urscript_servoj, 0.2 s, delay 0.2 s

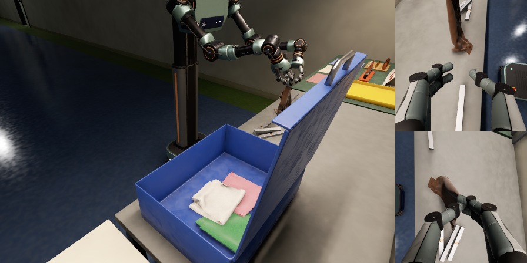R joints 43 -7 66 21 -86 1, 696 -73 1034, 32 46 -83, 93 0 36, 0, tips 0 0 145, 12 0 146, -12 7 145. L joints 31 12 67 53 -87 2, 626 182 968, 21 -66 -72, -98 -13 -16, 29, tips 0 24 145, 12 -23 147, -12 -23 146. Torso joints 823. Base. Camera 1109 -1222 1458, -56 63 -54, 74 67 0
servoj([0.7463, -0.1180, 1.1437, 0.3682, -1.5025, 0.0235]) # right
rq_move(255) # right
set_thumb([0.000, 0.000, 0.145]) # right
set_index([0.012, 0.000, 0.146]) # right
set_middle([-0.012, 0.007, 0.145]) # right
servoj([0.5430, 0.2102, 1.1755, 0.9222, -1.5248, 0.0305]) # left
rq_move(195) # left
set_thumb([0.000, 0.024, 0.145]) # left
set_index([0.012, -0.023, 0.147]) # left
set_middle([-0.012, -0.023, 0.146]) # left
set_torso([0.823])
set_base([0.000, 0.000, 0.0000])

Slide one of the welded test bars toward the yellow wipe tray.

servoj([0.7082, -0.1187, 1.3150, 0.4130, -1.6161, 0.0620]) # right
set_thumb([0.000, 0.024, 0.128]) # right
set_index([0.012, -0.019, 0.135]) # right
set_middle([-0.012, -0.012, 0.136]) # right
servoj([0.4950, 0.2134, 1.2255, 1.0437, -1.5012, 0.0914]) # left
rq_move(194) # left
set_base([0.000, 0.000, -0.0003])
